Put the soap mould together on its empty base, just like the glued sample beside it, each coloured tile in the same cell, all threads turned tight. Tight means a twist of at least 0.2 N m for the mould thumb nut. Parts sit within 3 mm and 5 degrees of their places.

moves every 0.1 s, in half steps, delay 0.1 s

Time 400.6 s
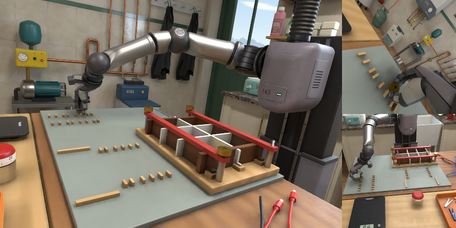C514 R424556453501600500432500574021t513522604i520557606m505555605r492534555e503486470

R503494500t502519494i499490497m500492497r500500497
R503480500
R503460500t502518494i499490497m499491497r500500498
R504432499i498489497r500500498
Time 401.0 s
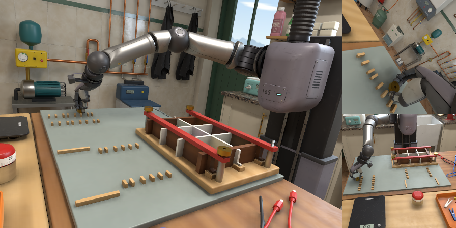C514 R424554453501600500432500574018t513524603i520556605m505555604r492534552e503485470

R504410499r500500498
R504394499501498501500m500492497r500500498
R510392493500496500500
R532404482500486500500
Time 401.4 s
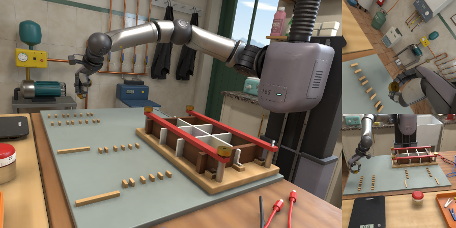C514 R424539453500600501432500573018t513524604i520556605m505554604r492534549e504478472

R559420466500474500500r500501498e532426544
R586450452500460500500
R605474444500452500500
R614492438500448500500
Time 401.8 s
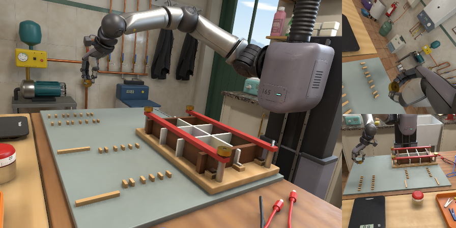C514 R435526447500600501420500560018t513524604i520556605m505554604r492535547e509466480

R616498434499446499500r500501499
R616500434499446499500
R616500434500446497500
R616500434501446499500
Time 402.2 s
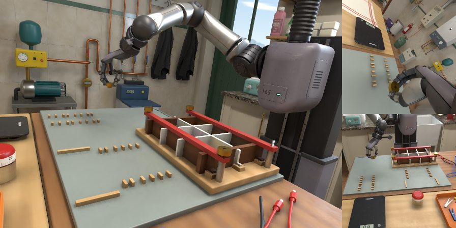C514 R455526436500600500405499531018t513524604i520556605m505554604r492536547e515459489

R616500431500444497500
R614500433499444499500
R616498434499446499500
R616498434499446499500
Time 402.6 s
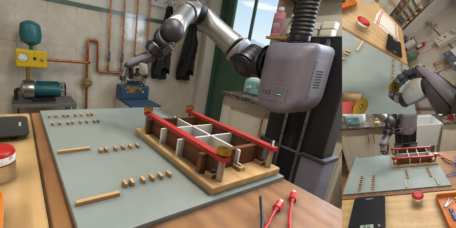C514 R475526424500600501400500497018t513524604i520556605m505554604r492536546e518456493

R616498434499446499500
R614500433501446499500
R613500434501446499500
R614500433501446499500
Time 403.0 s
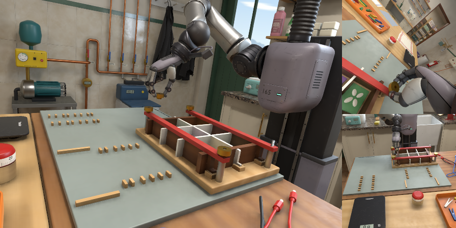C514 R496526413500600501407500464018t513524604i520556605m505554604r492536546e520452491

R616500434499446499500
R616500434499446499500
R614500436499446499500e499490450
R613500434499446499500
